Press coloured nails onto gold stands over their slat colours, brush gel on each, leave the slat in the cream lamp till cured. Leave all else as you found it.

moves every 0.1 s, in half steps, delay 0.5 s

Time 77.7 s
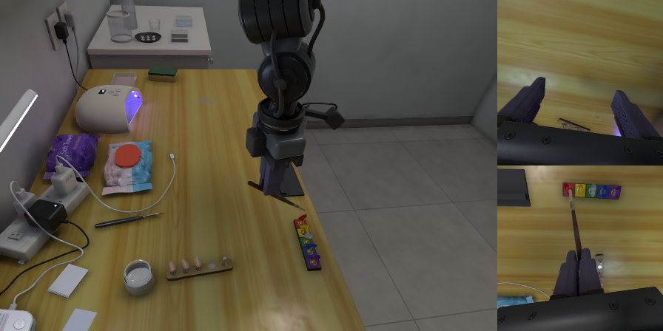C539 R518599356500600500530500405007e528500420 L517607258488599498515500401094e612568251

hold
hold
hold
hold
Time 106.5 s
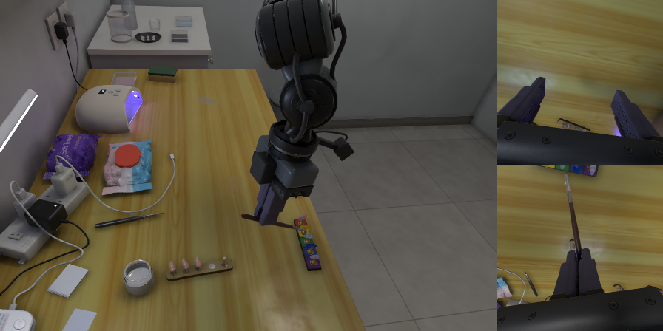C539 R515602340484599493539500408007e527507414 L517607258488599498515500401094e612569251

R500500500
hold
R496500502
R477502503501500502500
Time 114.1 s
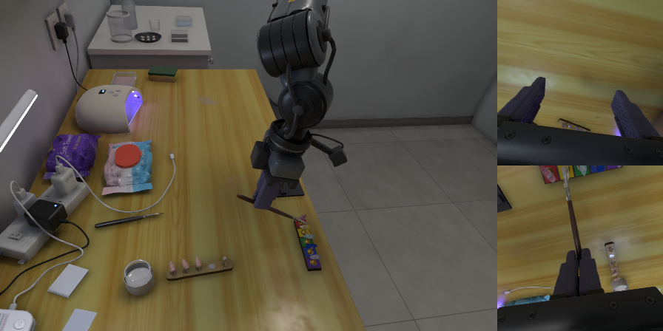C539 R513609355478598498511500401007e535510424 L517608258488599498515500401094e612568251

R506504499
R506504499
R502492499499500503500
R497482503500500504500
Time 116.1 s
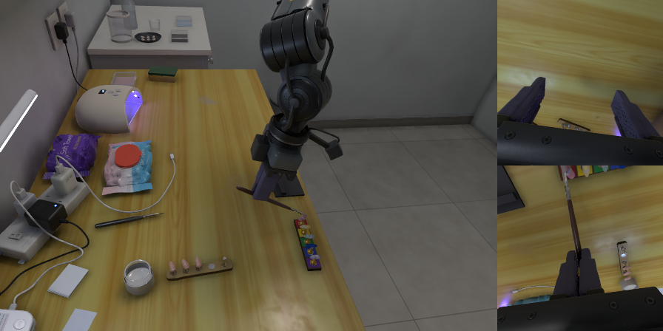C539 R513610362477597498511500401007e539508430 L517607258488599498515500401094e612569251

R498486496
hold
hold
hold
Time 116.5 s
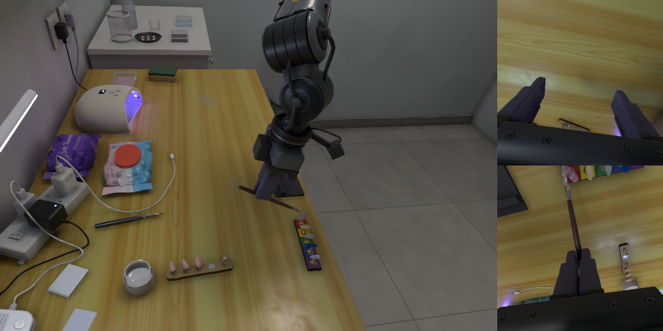C539 R514611363476597498511500401007e540509431 L517607258488599498515500401094e612569251

R493482484500484500500
R479468463500464500500
R452474442500452500500
R429488429500446500500e456490452
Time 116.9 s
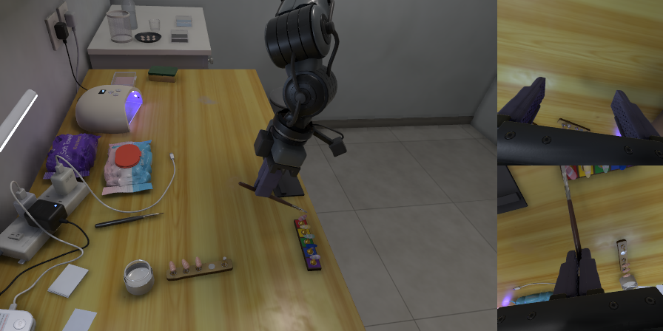C539 R514609362475597498511500401007e540508431 L517607258488599498515500401094e612569251

R424498427500444500500e453492440
R424500429500444500500e456490441
R430500432500444500500
R435498437498444501500
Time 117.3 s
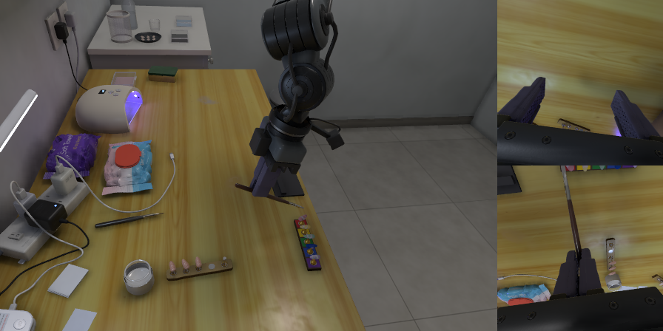C539 R510604357475597493529500404007e538506430 L517608259488599498515500401094e612569251

R439498442498444501500
R441498445500442500500
R445500450500442500500
R447500454500444500500
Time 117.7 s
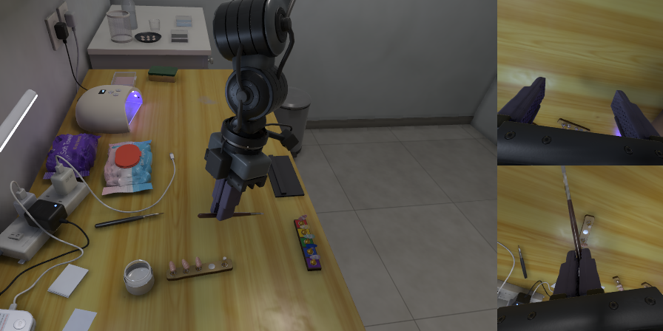C539 R494604341481597484567500425007e528505418 L517608258488599498515500401094e612568251

R447498460501444502500e479484418
R450500466501446502500e482484410
R450500472500454500500
R458500479500464500500
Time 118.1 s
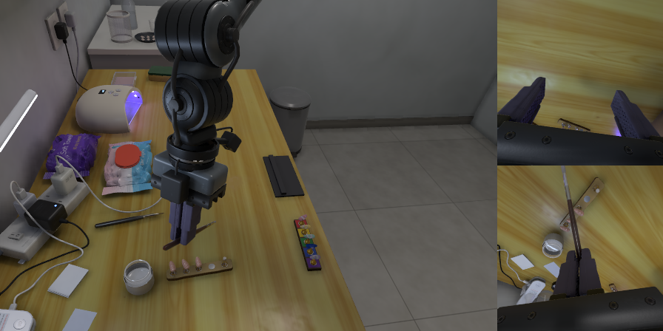C539 R480604328491597477592500461007e521503403 L517607258488599498515500401094e612569251

R474498490501480502500
hold
hold
hold
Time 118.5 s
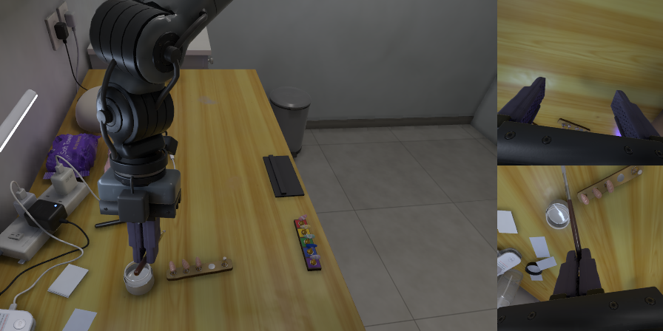C539 R469604319501597475600500503007e516501384 L517607258488599498515500401094e612568251

R500488491481500497507
R502476484463500495500
R501468493452500491500
R501466497446500491500
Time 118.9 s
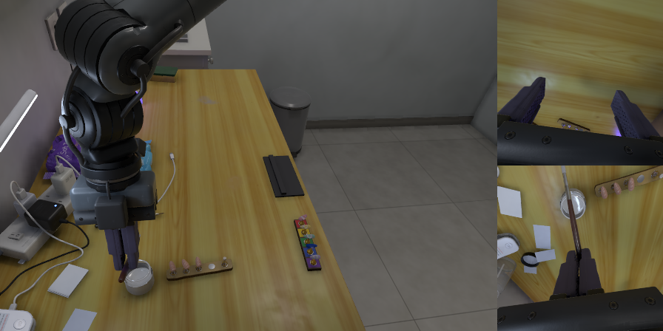C539 R464603317504597475599500515007e516501373 L517607258488599498515500401094e612568251

R501472493449500494500
R502484490460500494500
R500508496479500496500
R499528503493500499500
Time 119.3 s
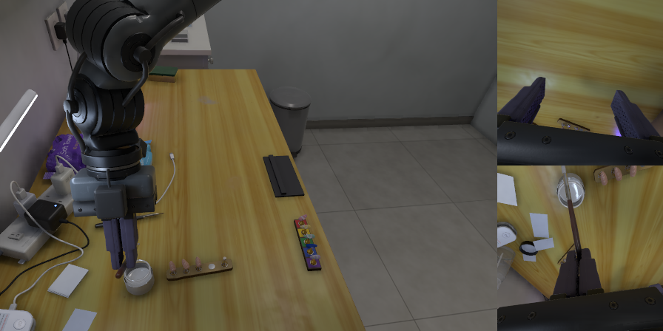C539 R464600315506591458599500515007e516501379 L517607258488599498515500401094e612568251

R499538507
R500540511
R499530512
R499522512
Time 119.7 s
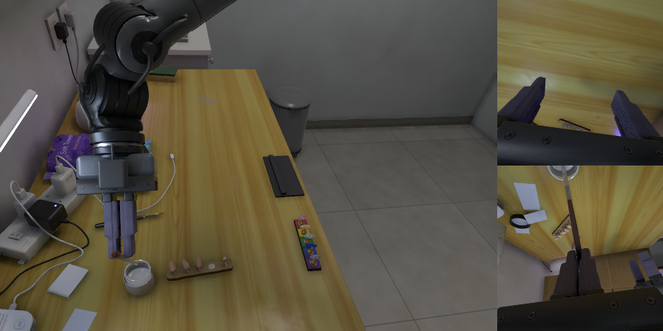C539 R464595314511572431599500516007e519508391 L517608259488599498515500401094e612568251

hold
R500500500
R500484491
R500468485
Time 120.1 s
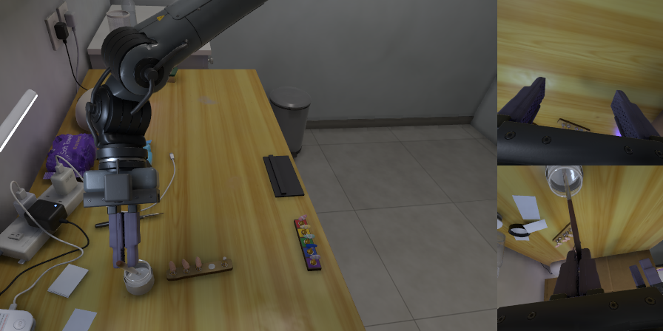C539 R464603315511571430599500516007e520513388 L517608258488599498515500401094e612568251

R501454487
R505450491500502500500
R520466496506516499500
R539486498513530499500e521494581
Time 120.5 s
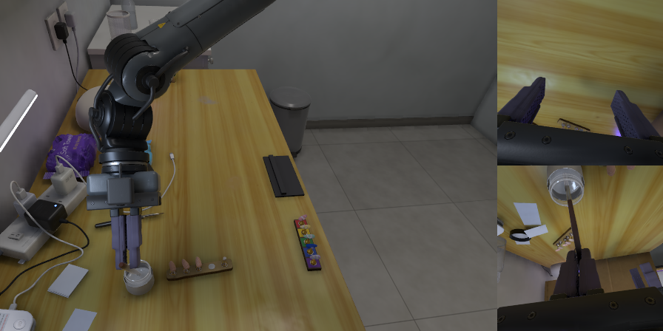C539 R464605316511571430599500516007e521514387 L517608258488599498515500401094e612568251

R557502505515540500500e530502587
R568506509517546499500
R571508512518548496500
R570512515518550496500
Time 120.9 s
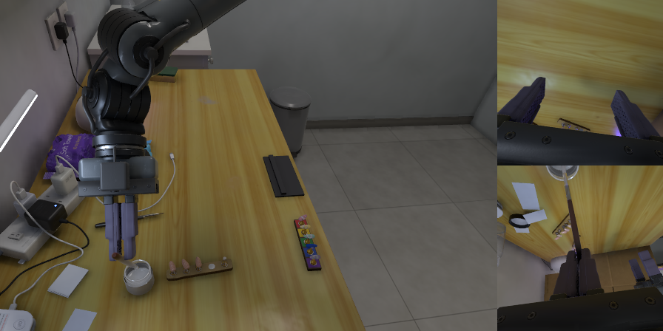C539 R465595313509572431599500513007e520509392 L516607258488599498515500401094e612568251

R568514520519550494500
R566512525517550490500
R564514531517550490500e504508500
R564516535517550488500e500508496
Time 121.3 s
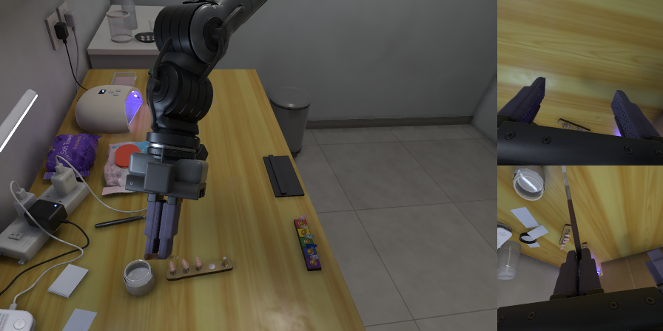C539 R478595315489580441598499481007e526510410 L517608259488599498515500401094e612568251

R565516539514548487500e500512491
R568516544513550485500e500512489
R568516550512550484500
R572518553512550482500
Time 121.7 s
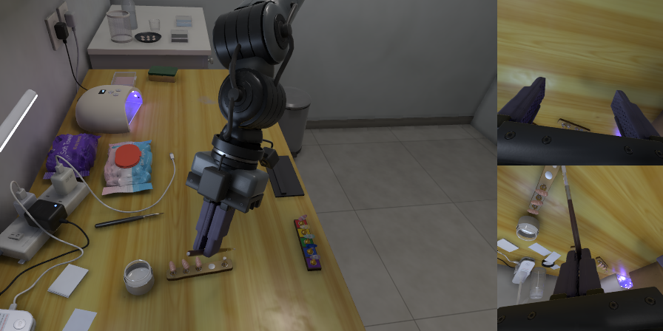C539 R493598320474588460583499445007e531513417 L517607258488599498515500401094e612568251

R576520558509550481500
R577520560509548481500
R573524555505542482500
R562526545502532486500
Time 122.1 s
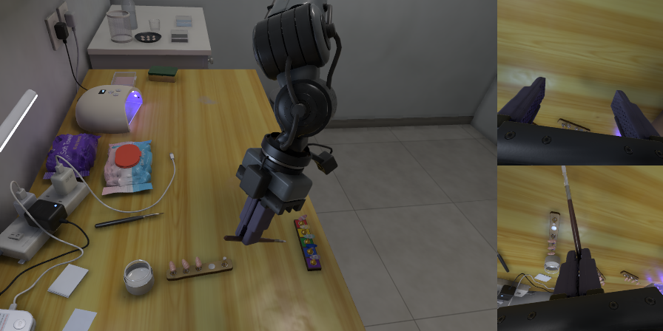C539 R508601329472594480556499417007e531515416 L517607258488599498515500401094e612569251

R536516526503518492500
R512504508
hold
hold
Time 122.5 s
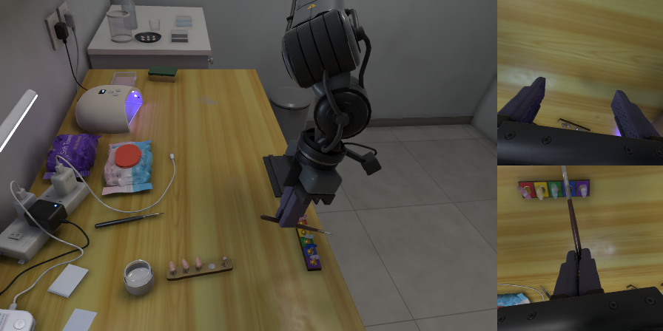C539 R522605341479598494526499404007e534519417 L517608258488599498515500401094e612568251

R479502496499500503500e493492494
R454502490499500507500
R446498487500500509500
R449496488500500511500
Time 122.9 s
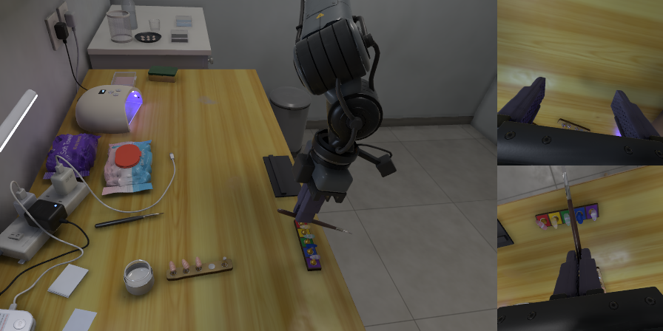C539 R531608347484599498511500401007e536521419 L517607258488599498515500401094e612568251

R449498490498500510500
R452502491497502508500
R470506496
R490508498
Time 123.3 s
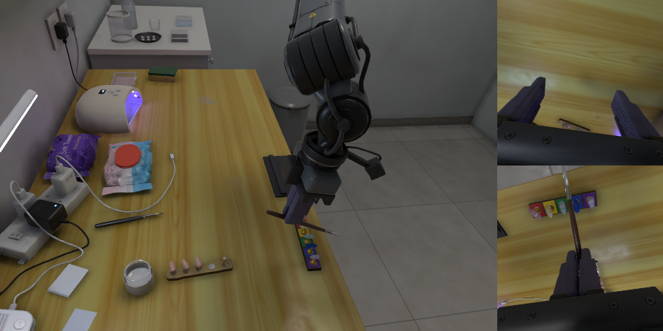C539 R524608345481598498511500401007e535520418 L517607258488599498515500401094e612568251

R501508497
R500506500
R496504500
R494504501
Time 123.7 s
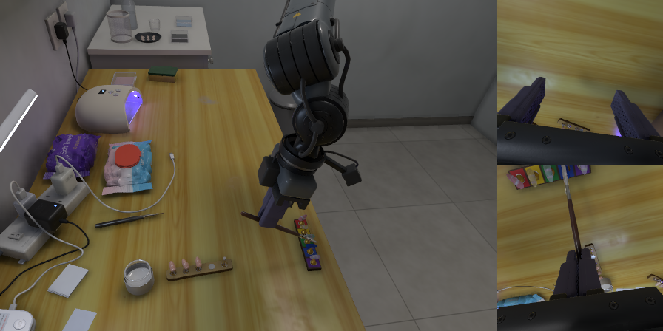C539 R514608343475597497510500401007e534520417 L517607258488599498515500401094e612568251

R493502499
R493502499
R493504499
R493504499
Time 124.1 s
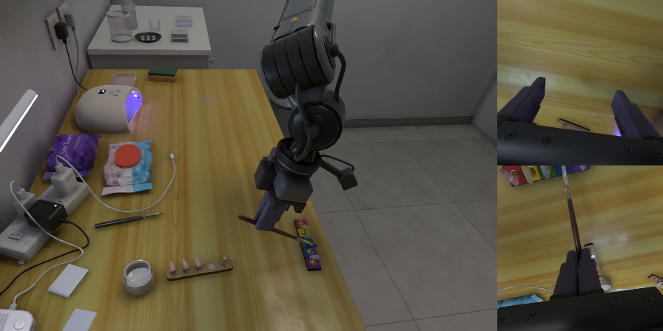C539 R513610343475597497510500401007e534520416 L517607258488599498515500401094e612568251

R493504499
R493502499501500502500
R500492500500500504500
R510484502499500507500
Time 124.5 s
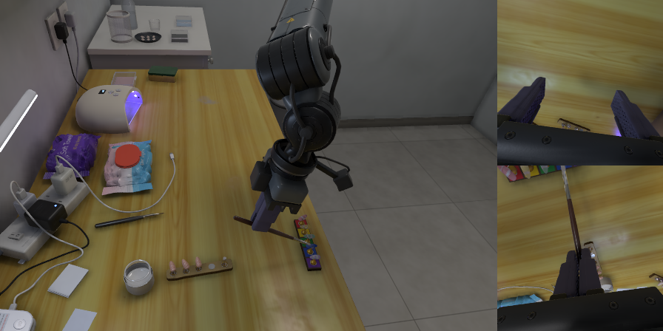C539 R512610343475597497510500401007e534520416 L517608258488599498515500401094e612568251

R517490503
R518500501
R509506500e498498496
R500506500
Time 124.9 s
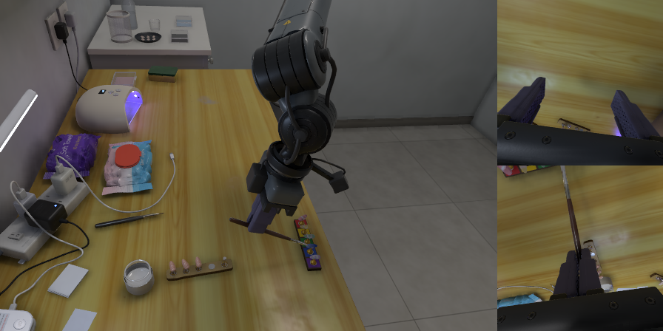C539 R510611342474597497510500401007e534521415 L517607258488599498515500401094e612568251

R496504500
R496502500
R493502499
R490502498
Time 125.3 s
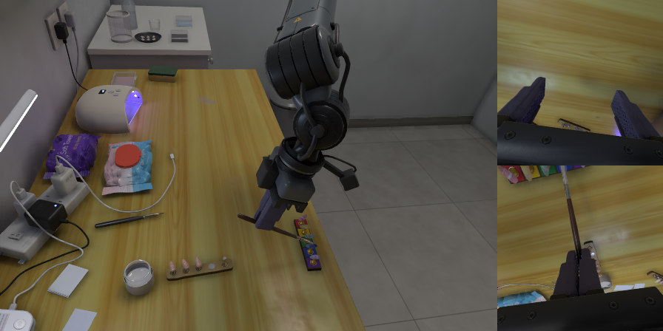C539 R514609343472596497510500401007e535521417 L517608258488599498515500401094e612568251

R491502500
R493504499
R493506499
R495504498
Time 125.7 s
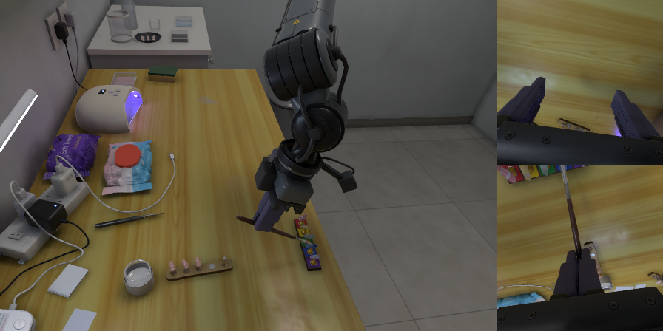C539 R513610343472596497510500401007e534520417 L517608258488599498515500401094e612568251

R500492500500500504500
R507482501499500507500
R507486501
R503496501
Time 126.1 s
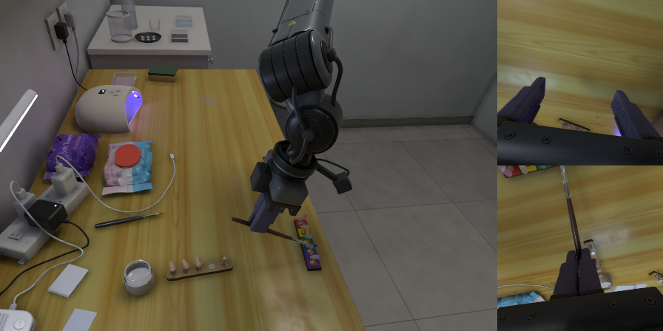C539 R511611343472596497510500401007e534520416 L517608258488599498515500401094e612568251

hold
hold
R507502501502500499509
R512504501
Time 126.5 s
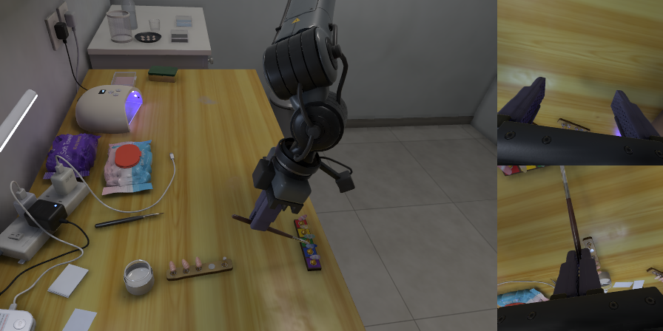C539 R511609343469595496510500401007e534520417 L517607258488599498515500401094e612568251

R509506500
R504506500
R504506500
R507504501
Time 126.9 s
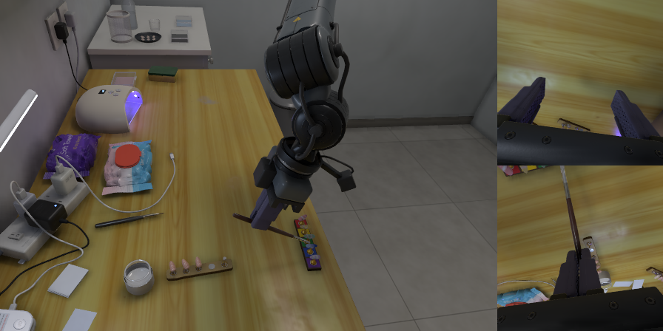C539 R512609343469595497510500401007e534520417 L517607258488599498515500401094e612568251

R507502501
R507502501
R506502499
R506502499
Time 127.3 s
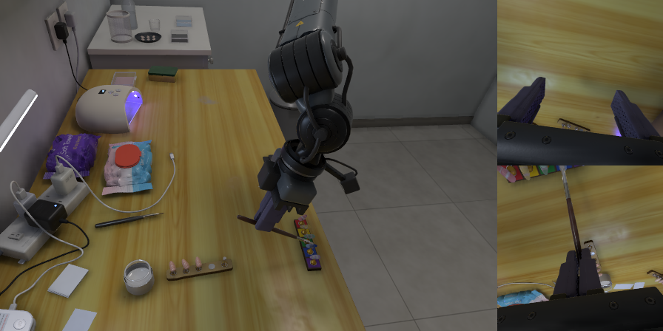C539 R513610343469595497510500401007e535521417 L517608258488599498515500401094e612568251

R507502501
R505502502
R500492500499500503500
R496484500500500504500
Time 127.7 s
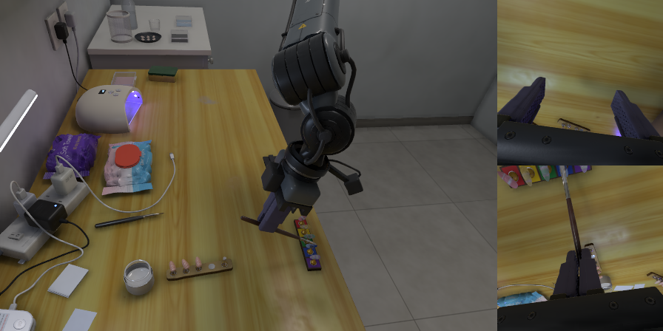C539 R515611343469595497510500401007e535521417 L517608258488599498515500401094e612568251

R487490499499500503500
R479500498
R487506499
R497506499
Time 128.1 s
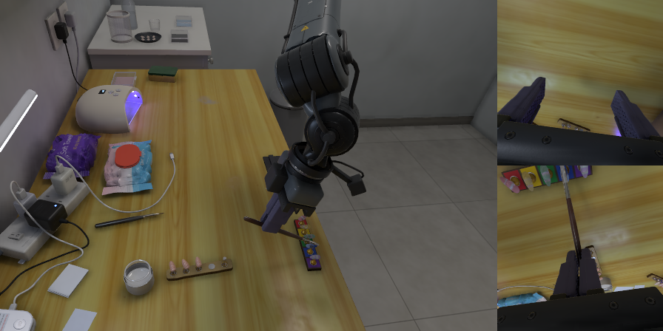C539 R516611343469595497510500401007e536522417 L517608258488599498515500401094e612568251

R504504500
R507502501
R507502501
R509504500
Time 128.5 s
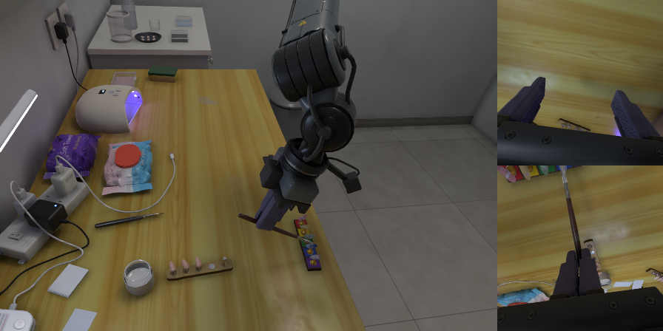C539 R513609343467594496510500401007e536521418 L517607258488599498515500401094e612568251

R509504500
R506504499
R506504499e497496497
R506500499
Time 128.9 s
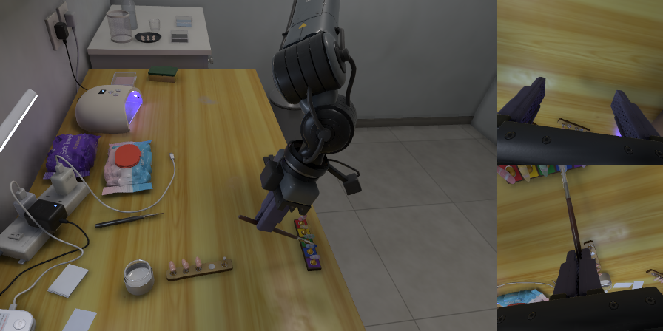C539 R514610343467594496510500401007e536521418 L517607258488599498515500401094e612568251

R500488500499500503500
R495480504500500504500
R491486524
R488494542
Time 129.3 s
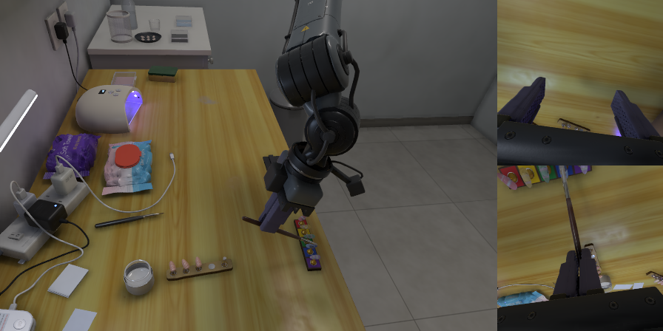C539 R516611343467594497510500401007e536522418 L517608258488599498515500401094e612568251

R486498552
R487500550
R493506527
R497510508
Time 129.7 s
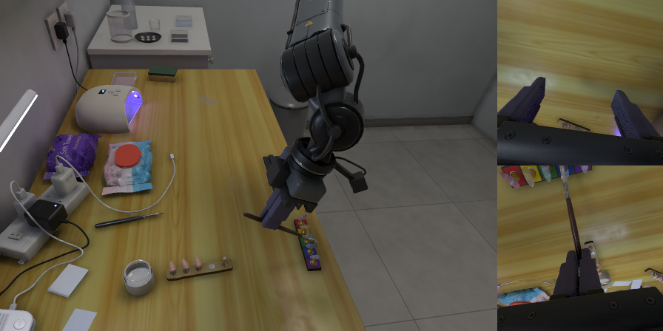C539 R516609344465594496510500401007e536521419 L517607258488599498515500401094e612568251

R500508500
R503506501
R504504500
R504504500
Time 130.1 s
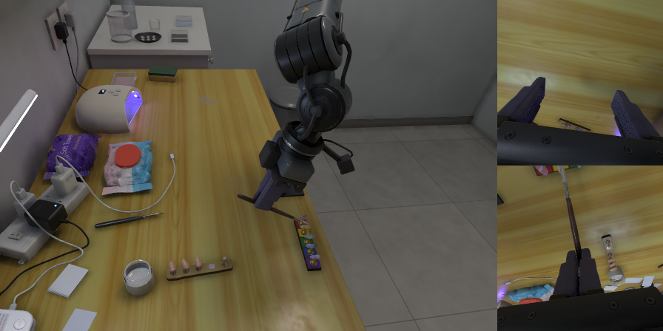C539 R513608355465594496510500401007e541516428 L517608259488599498515500401094e612568251

R506504499
R507504501
R507504501
R504502500
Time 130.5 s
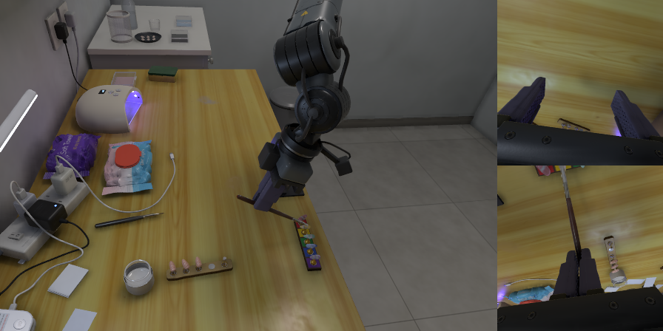C539 R513610355465594496510500401007e542517429 L517608258488599498515500401094e612568251

R502494499499500503500
R500484500500500504500
R498488501
hold
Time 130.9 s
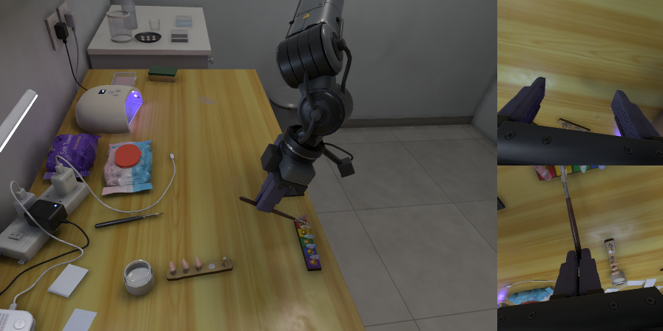C539 R514611355465594496510500401007e542517429 L517608258488599498515500401094e612568251

R499500498
hold
R504498498
R519492498500500496500e491494495
